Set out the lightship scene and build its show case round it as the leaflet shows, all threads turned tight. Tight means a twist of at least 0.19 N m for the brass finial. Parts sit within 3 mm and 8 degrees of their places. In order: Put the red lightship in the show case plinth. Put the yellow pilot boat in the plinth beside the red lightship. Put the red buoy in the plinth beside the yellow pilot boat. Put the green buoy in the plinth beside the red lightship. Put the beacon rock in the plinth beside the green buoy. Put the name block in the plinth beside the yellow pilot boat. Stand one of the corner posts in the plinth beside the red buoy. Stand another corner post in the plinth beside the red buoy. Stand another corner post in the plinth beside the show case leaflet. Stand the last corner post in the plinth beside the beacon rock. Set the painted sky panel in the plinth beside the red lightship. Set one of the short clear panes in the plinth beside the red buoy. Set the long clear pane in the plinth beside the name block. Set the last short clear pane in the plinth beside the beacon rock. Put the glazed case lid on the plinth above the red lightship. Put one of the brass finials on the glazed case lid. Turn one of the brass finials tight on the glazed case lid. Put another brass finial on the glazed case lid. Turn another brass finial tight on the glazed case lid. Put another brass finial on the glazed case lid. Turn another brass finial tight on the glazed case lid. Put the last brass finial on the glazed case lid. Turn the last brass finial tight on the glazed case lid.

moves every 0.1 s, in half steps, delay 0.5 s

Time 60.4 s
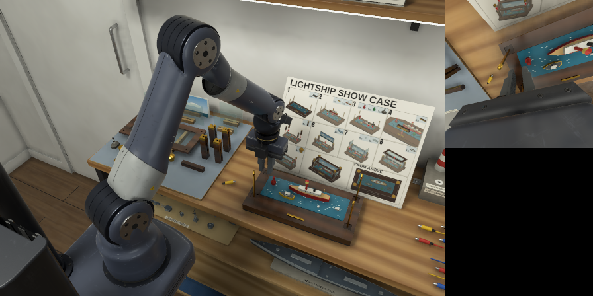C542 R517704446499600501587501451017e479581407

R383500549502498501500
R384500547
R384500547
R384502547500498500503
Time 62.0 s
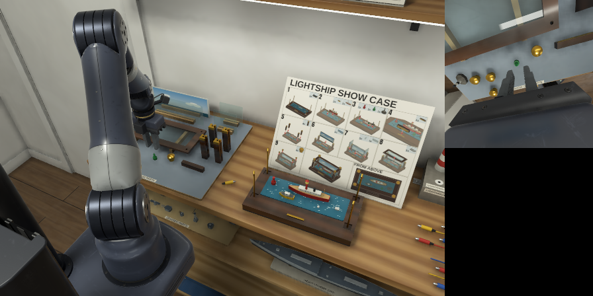C542 R427707481500600499589499454023e432582427

hold
hold
hold
hold
R504498498
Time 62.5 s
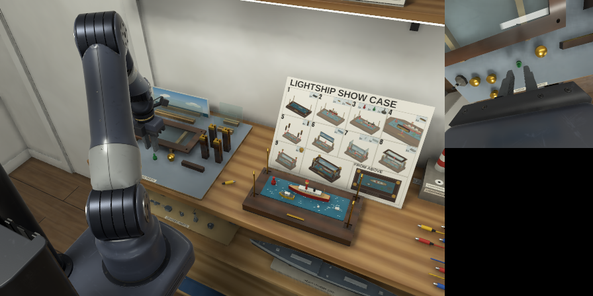C542 R427709482500600499589500454023e431584429

hold
hold
hold
hold
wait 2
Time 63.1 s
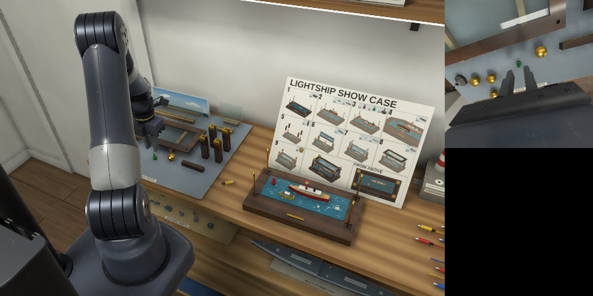C542 R427709482500600499589500455023e431584429

R501510498
R501520498
R501526498
R501526498
R501526498
R501520498
R499510497
R501502498
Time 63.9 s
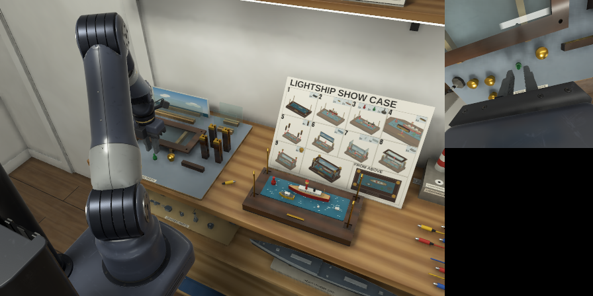C542 R427712482500600499589500455023e431585431

hold
R501498498502500501477
hold
hold
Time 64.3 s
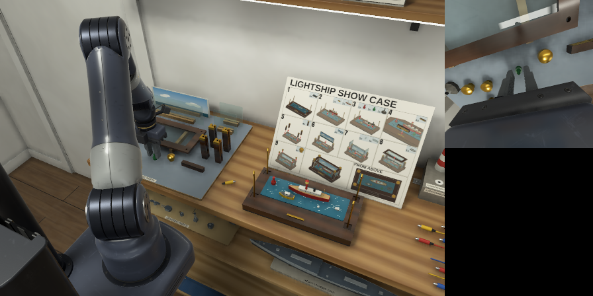C542 R427717482500600499589500455023e431589434

hold
hold
hold
hold
hold
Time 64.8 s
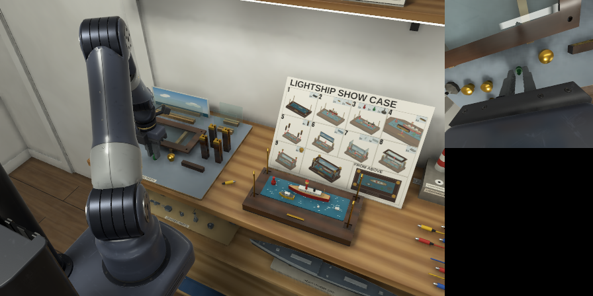C542 R427717482500600500589500455014e431589434

R501484498
R502464497
R508444493
R518434489
R537446480
R562466468
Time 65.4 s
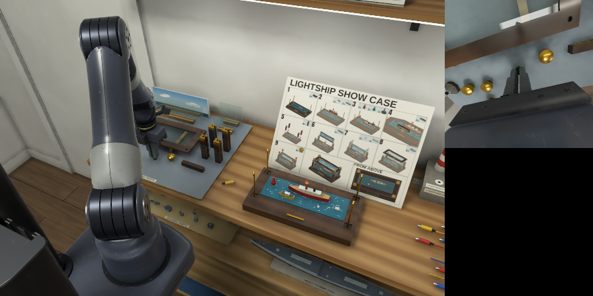C542 R427717482500600500589500455007e431589434

R585484456
R596494449
R602498445
R606500443
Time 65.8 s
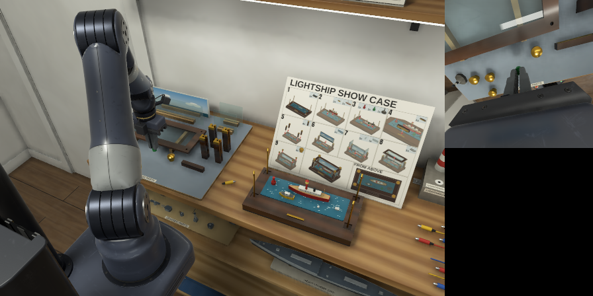C542 R429705481499600500589501455007e433582427

R606500443
R606498443
R607498441
R606498443
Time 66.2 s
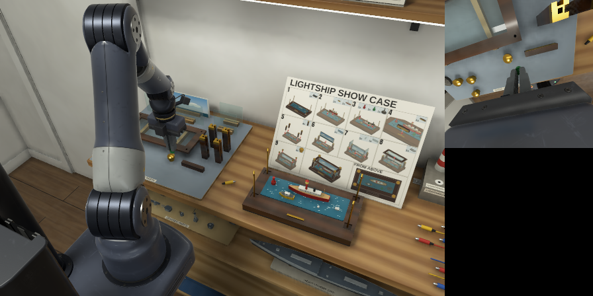C542 R448702471499600500589501455007e441577420

R607498446
R608498444
R606500443
R609500442
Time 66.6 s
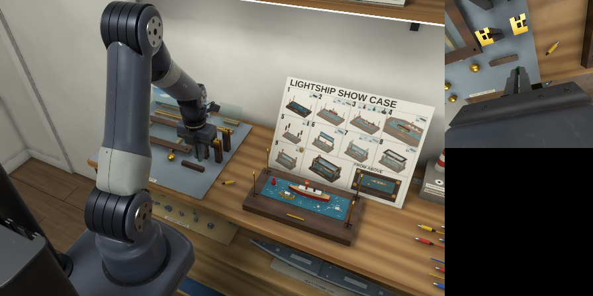C542 R471702459499600500589501455007e453575414

R608498444
R605500445
R605500445
R608500444
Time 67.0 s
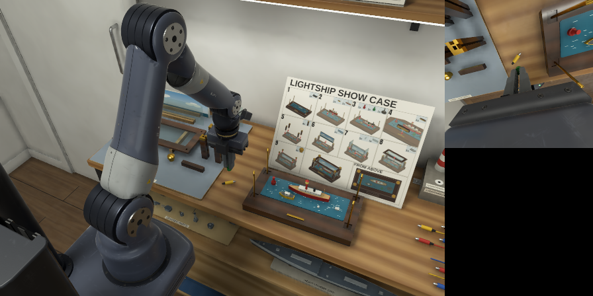C542 R495702447499600501589502455007e464575408

R608498444
R605498445
R596498449
R586502454
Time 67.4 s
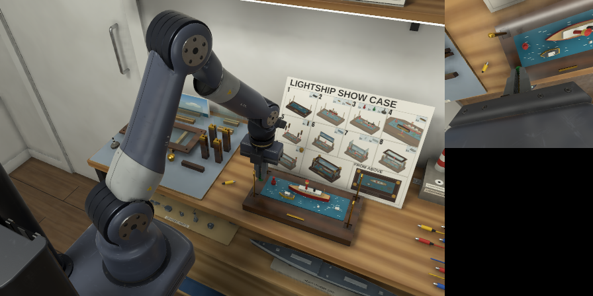C542 R518702435499600501589502455007e475577402

R566514464
R546526476
R526532487499500497500
R507530495
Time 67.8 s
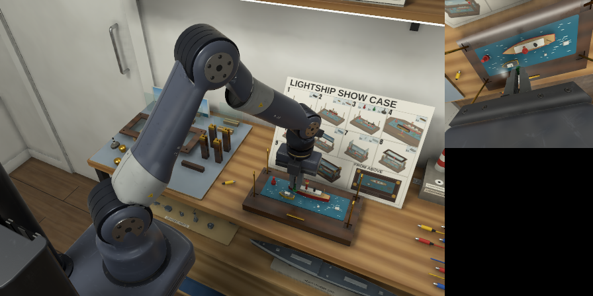C542 R541701424499600501589501455007e487582397

R498518499
hold
hold
hold
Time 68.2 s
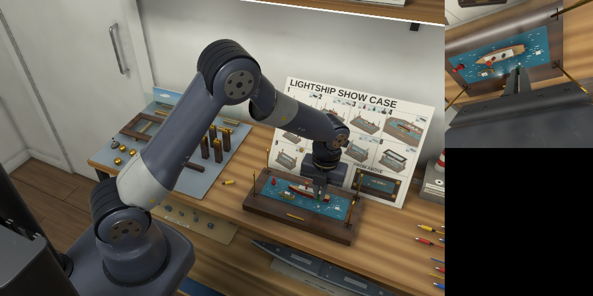C542 R555706417499600501589501455007e497589393

hold
hold
R497498501
hold
hold
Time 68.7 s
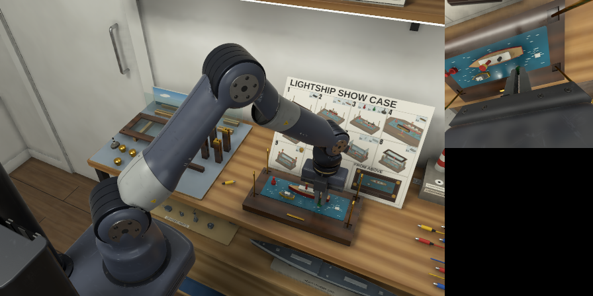C542 R555709417500600500589500455007e499591394

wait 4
R497506501500500500504
R496512502
R497514501
R498512499500504500500
R498506499500520500500
R498506499500536500500
